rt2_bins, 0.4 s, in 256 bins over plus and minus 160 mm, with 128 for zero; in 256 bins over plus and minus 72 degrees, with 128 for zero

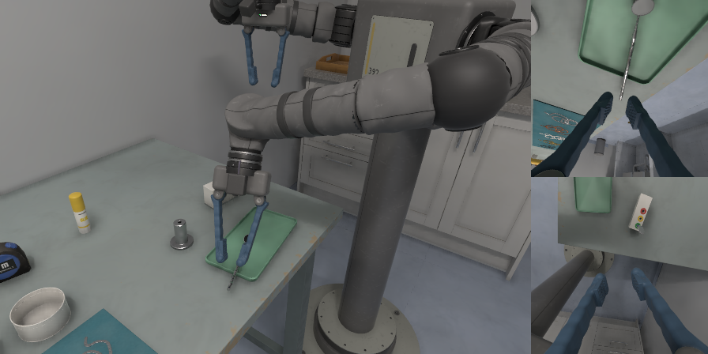R 400 -115 300, 0 0 -100, 72 -70 0, 36. L 618 161 61, 33 36 -87, -74 67 0, 21. Camera 807 587 491, -45 -75 -49, -87 50 3

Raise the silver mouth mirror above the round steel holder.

0 128 128 128 128 128 128 181 134 137 111 128 128 130 212
